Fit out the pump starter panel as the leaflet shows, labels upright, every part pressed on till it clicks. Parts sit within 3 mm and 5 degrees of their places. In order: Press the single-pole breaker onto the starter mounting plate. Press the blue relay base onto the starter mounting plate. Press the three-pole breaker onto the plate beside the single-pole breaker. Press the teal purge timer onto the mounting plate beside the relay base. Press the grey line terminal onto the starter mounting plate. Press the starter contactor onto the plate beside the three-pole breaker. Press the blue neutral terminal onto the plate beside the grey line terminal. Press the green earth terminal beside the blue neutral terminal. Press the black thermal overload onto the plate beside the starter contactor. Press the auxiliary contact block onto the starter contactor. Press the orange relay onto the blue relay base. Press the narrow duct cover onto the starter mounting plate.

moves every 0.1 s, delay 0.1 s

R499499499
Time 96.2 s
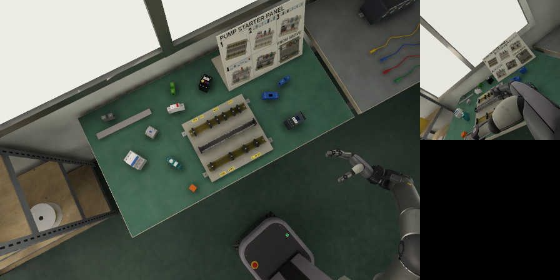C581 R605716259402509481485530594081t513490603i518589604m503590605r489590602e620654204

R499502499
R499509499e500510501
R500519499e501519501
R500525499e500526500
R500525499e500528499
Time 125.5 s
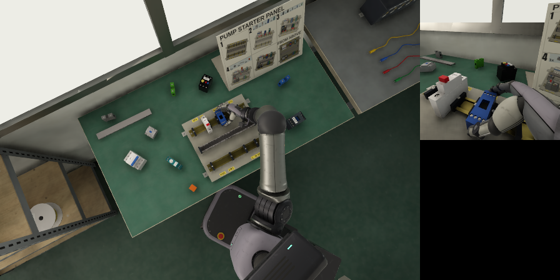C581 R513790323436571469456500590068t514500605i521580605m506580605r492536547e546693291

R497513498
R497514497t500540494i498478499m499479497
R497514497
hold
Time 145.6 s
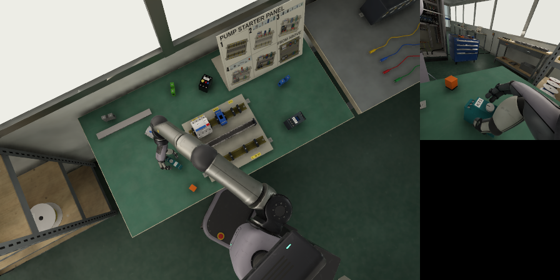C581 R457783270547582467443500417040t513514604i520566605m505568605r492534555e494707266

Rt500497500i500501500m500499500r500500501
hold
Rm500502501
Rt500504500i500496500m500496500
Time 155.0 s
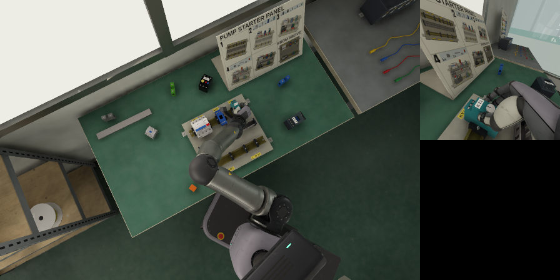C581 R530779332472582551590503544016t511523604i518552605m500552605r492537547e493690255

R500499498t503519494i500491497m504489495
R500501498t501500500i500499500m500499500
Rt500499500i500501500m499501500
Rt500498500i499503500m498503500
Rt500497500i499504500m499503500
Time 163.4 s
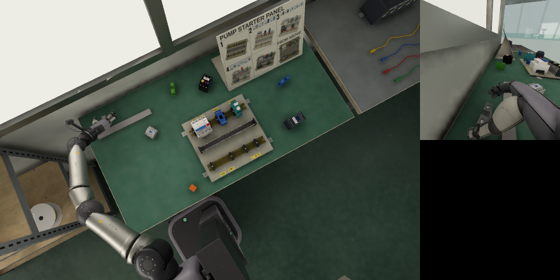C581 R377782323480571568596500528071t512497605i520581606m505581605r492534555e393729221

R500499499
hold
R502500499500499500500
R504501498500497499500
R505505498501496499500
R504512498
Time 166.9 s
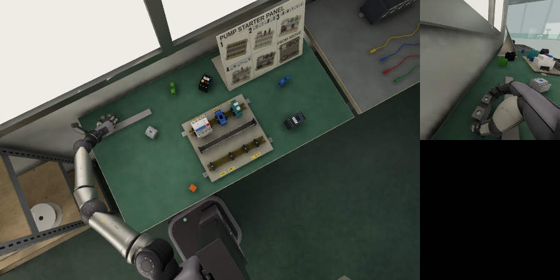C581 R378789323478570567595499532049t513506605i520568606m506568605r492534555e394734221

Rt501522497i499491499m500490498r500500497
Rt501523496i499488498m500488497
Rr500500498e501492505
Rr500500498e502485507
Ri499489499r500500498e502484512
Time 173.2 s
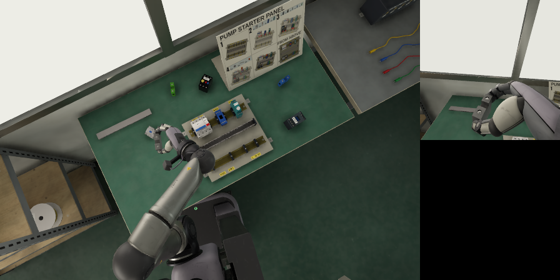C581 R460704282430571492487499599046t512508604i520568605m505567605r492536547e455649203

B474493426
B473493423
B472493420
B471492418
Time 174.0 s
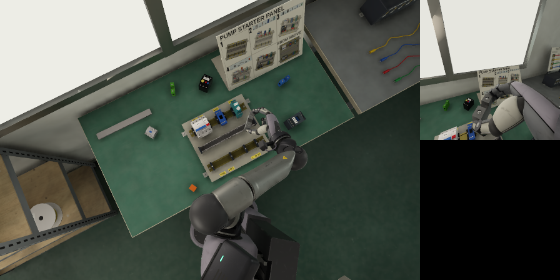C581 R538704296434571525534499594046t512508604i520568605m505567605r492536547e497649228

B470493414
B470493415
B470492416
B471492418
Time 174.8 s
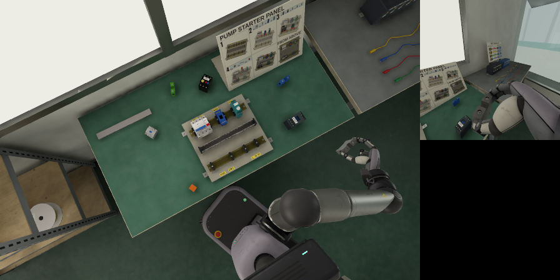C581 R616704272453571553575500567046t512508604i520568605m505567605r492536547e548649231

B477494434
B478494439
B480494444
B482494449
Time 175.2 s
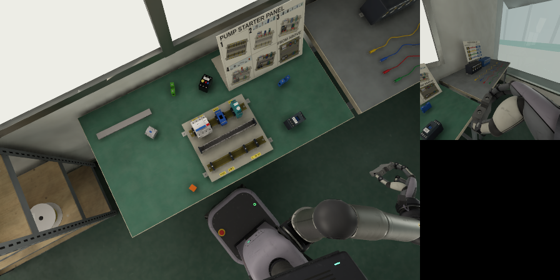C581 R642704252464571561586499551046t512508604i520568605m505567605r492536547e568649225

B485495454
B487496460
B488497466
B490497473
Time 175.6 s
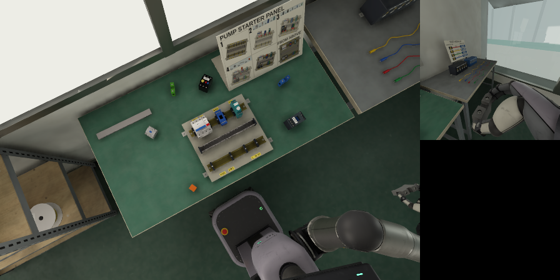C581 R657704236473571565592499539046t512508604i520568605m505567605r492536547e581649219

B493498480
B496498486
B498499492
hold
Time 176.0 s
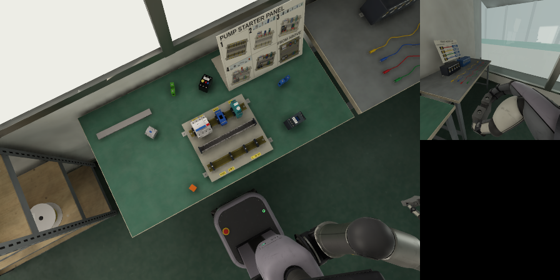C581 R663704229476571567594499534046t512508604i520568605m505567605r492536547e587649215

hold
hold
hold
hold
R496502511500497500500
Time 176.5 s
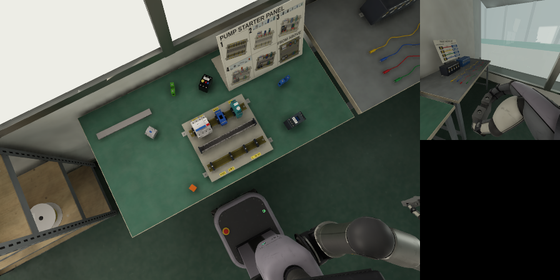C581 R663704229476571567594499534046t512508604i520568605m505567605r492536547e587649215

R493505523500493500500e502504514
R488510540500488500500e503507524
R484514552500484500500e504510534
R479518560500481500500e503513537
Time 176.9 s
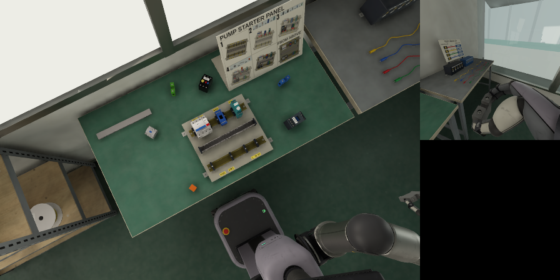C581 R662705234472571565592499540046t512508604i520568605m505567605r492536547e588650218

R475520563500479500500
R470522563501478500500
R467522562501477500500
R462523560501476500500
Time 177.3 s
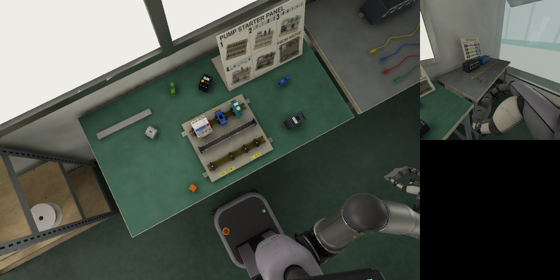C581 R655711254459571557581500558046t512508604i520568605m505567605r492536547e588654229

R459524557500475500500
R455526554500475500500
R451526550501475500500
R447527545501474500500
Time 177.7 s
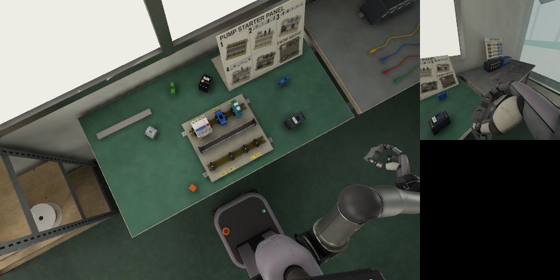C581 R642719272445571544563500578046t512508604i520568605m505567605r492536547e587656234

R443528540501474500500
R440528535500474500500
R438528530500475500500
R435529525500475500500
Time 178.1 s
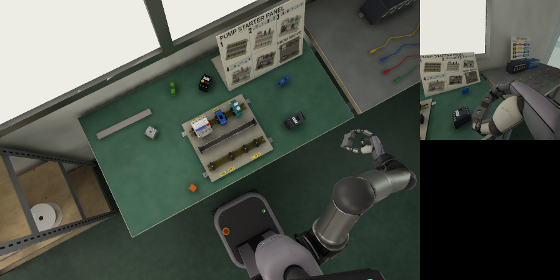C581 R625728285435571528539500592046t512508604i520568605m505567605r492536547e585659238

R434529520501476500500
R433530515501477500500e488509509
R432530511501478500500
R432530507500478500500
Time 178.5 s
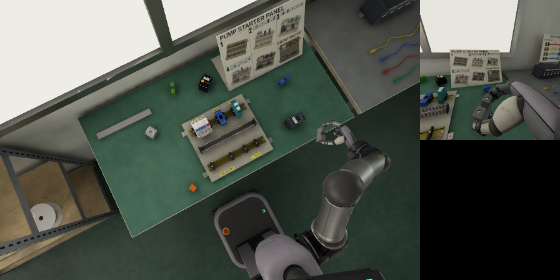C581 R605738292430571509513499599046t512508604i520568605m505567605r492536547e581663242

R431530503500479500500
R432531499500480500500
R432531496500480500500
R433532494500481500500
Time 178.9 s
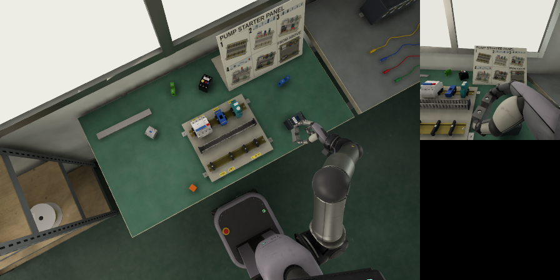C581 R583748293430571493489499599046t512508604i520568605m505567605r492536547e575667245

R434533491500482500500
R436535489500483501500
R438536488500484501500e474524507
R445537488500486500500
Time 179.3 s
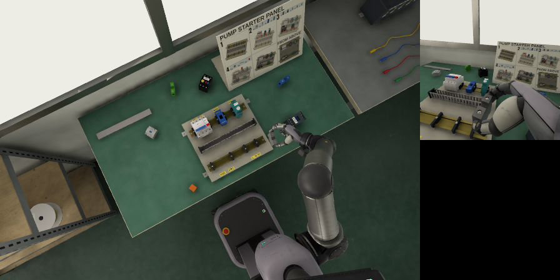C581 R562759291433571479469500595046t512508604i520568605m505567605r492536547e567672247

R453537488500488500500
R464535490500491500500
R475532492500494500500
R485525495
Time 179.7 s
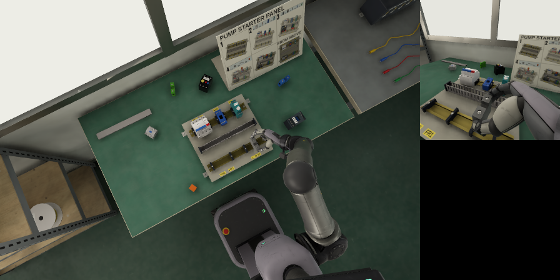C581 R547770287436570469456500590046t512508604i520568605m505567605r492536547e561680250

R493518497
R497512499
R499507499
R499504499
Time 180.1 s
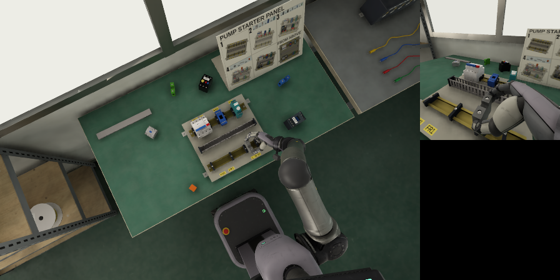C581 R543778286437570467454500589046t512508604i520568605m505567605r492536547e559685252

hold
hold
R499500499
hold
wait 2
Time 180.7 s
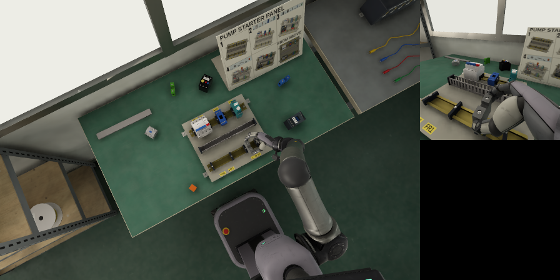C581 R543779286437570467454500589046t512508604i520568605m505567605r492536547e559686253

R500499499t503522496i499488498
R500499498
hold
R500499498
Rt501523497
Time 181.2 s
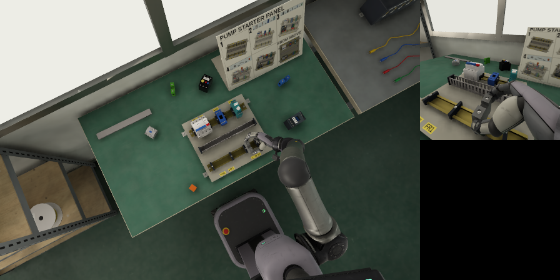C581 R543779286437571467454500589046t514508604i519567605m505567605r492536547e559686253

hold
hold
R501501501501499500500
R502502502502498500500
R502503503
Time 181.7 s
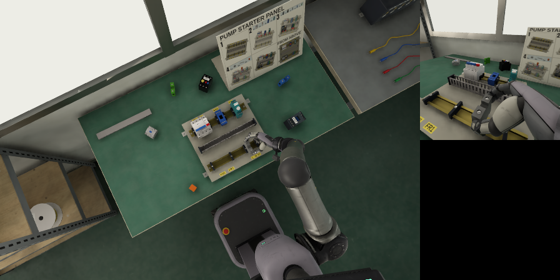C581 R543779286437571467453500588046t514508605i519567605m505567605r492536547e559686253

R501502502502499500500t500523497i499489499
hold
R500501500
hold
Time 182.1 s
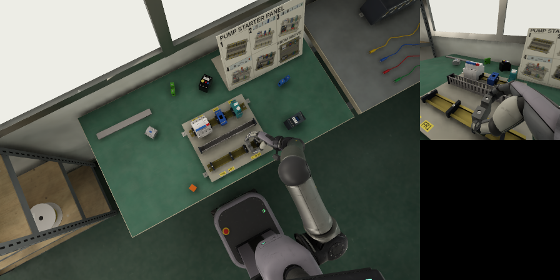C581 R544780287438571468452498588047t513508605i519567605m505567605r492536547e560688254

hold
hold
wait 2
R499501499499501501500
R499503500
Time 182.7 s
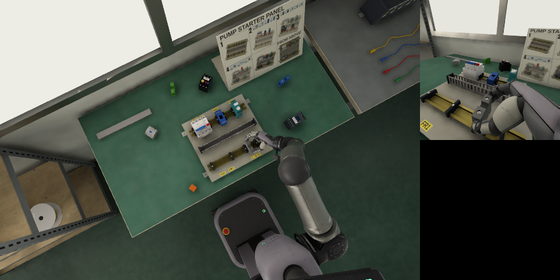C581 R544780287438571468452497588047t513508605i519567605m505567605r492536547e560688254

R499507500
R499511500499500501500
R499513499
R500512499
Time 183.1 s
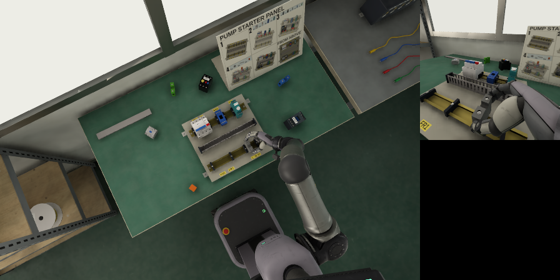C581 R543783288436570467453498588047t513508605i519567605m505567605r492536547e561690255

hold
hold
R499501499
hold
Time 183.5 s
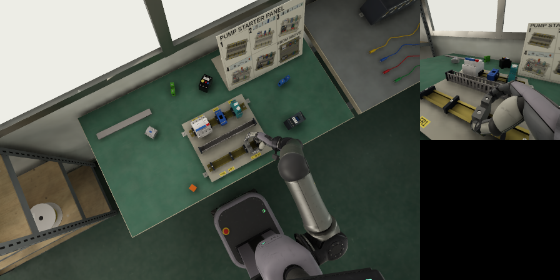C581 R544785288436570467453498588047t513508605i519567605m505567605r492536547e561692257

hold
R499502499t501534492i499484497m500484496
R499504499t502539489i499481496m500482495
R499506498t502541488i499480496m499480494
R498507498
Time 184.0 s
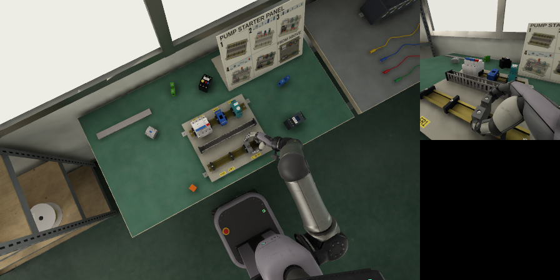C581 R543786288436570467453498588046t513508605i520567605m506567605r492536547e561693257

R498509498
R497510498
R497511498
R497511498t502540488
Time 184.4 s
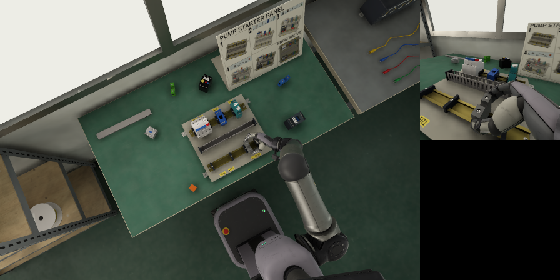C581 R544786288436569468453497588045t515509605i520567605m506567605r492536547e561693257

R496511498
R496510498
R497506498
R498501498
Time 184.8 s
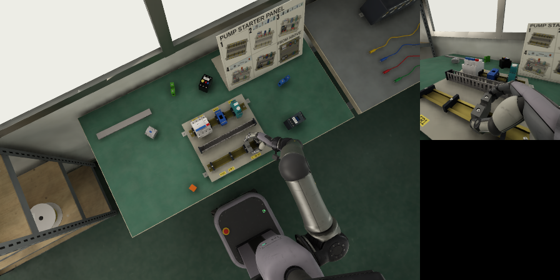C581 R544787288436569468452497588045t516509605i521567605m506566605r492536547e562694258

R498497499e495496496
R499495499
R499495499500501499500
hold
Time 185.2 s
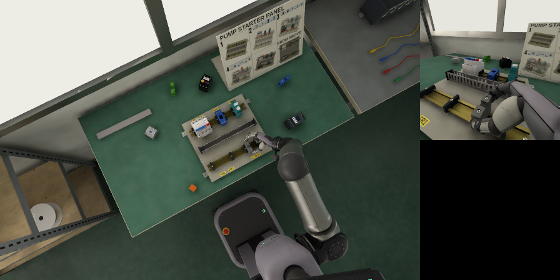C581 R544786288436570467452498588046t514509605i520567605m506567605r492536547e561693257

hold
hold
R500499499t503531493i499485497m500484496
R499501499t501511499i500495499m500495499
Rt500499500i500501500m500501500
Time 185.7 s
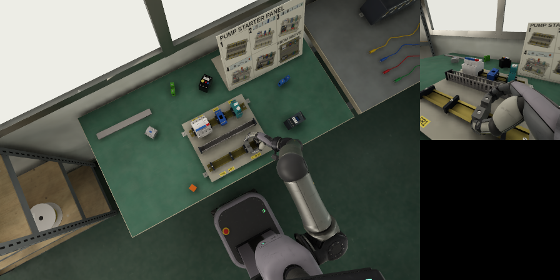C581 R543786288436570467453498588046t513508605i520567605m505567605r492536547e560692256

Rt500498500i500502500m500502500
Rt500498500i500503500m500503500
R500498499t500497500i500504500m500504500
R502489500500501500500t500490499i500511500m500511500r500499504
R506479502500504500500t500485499i500515500m500518500
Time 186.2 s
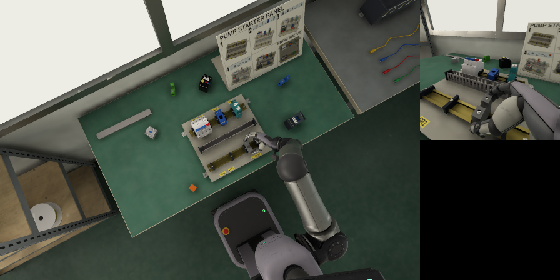C581 R543786288436570468453498588053t513504605i520571605m505570605r492536547e560693257

R518472507500514500500t500487498i500513499m500516499r500499505
R531470513500524500500t500493499i500508499r500499504
R543474518500533500500i500504499m500504500r500499504
R549479521500539500500e514478493
